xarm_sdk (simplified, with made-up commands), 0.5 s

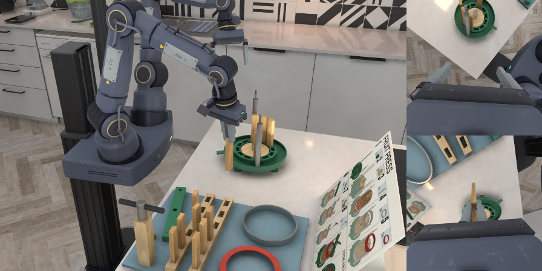R 462 -220 186, 8 15 -99, -89 46 0, 10. L 392 185 275, 19 -36 -92, -88 -48 1, 110. Base. Camera 643 -1271 789, -21 85 -49, 97 24 -1
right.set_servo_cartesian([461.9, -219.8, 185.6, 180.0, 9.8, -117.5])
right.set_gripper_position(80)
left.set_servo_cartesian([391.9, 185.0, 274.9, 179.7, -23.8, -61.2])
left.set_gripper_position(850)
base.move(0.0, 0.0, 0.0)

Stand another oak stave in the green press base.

right.set_servo_cartesian([458.8, -96.9, 197.5, 179.9, 9.8, -131.9])
right.set_gripper_position(3)
left.set_servo_cartesian([391.9, 185.5, 274.8, 179.7, -23.8, -61.2])
base.move(-0.2, -0.1, 0.0)
